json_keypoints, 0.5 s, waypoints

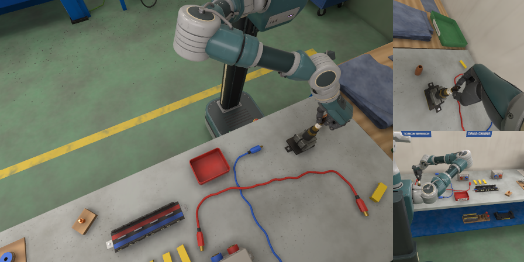R 523 -79 1009, 1 -1 -100, 76 65 0, 1, tips 14 34 124, 16 55 125, 7 45 63, -10 43 56, -22 42 51. Base. Camera 667 -576 1608, -43 16 -89, 41 91 -3
{"arm": {"points": [521.7, -77.6, 1129.4, 515.2, -85.5, 1009.3, 531.3, -71.8, 1009.4], "thumb": [14.5, 33.9, 123.7], "index": [16.2, 55.3, 124.8], "middle": [6.7, 44.9, 63.0], "ring": [-10.4, 43.1, 56.2], "little": [-21.9, 42.0, 51.1]}, "base": [0.0, 0.0, 0.000]}

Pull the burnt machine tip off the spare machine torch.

{"arm": {"points": [520.6, -76.1, 1144.1, 513.9, -83.7, 1024.1, 529.2, -70.7, 1024.1], "thumb": [18.5, 48.3, 119.8], "index": [17.6, 45.9, 121.6], "middle": [6.7, 44.8, 62.9], "ring": [-10.6, 43.4, 56.1], "little": [-21.3, 41.1, 51.8]}, "base": [-0.1, 0.1, 0.001]}
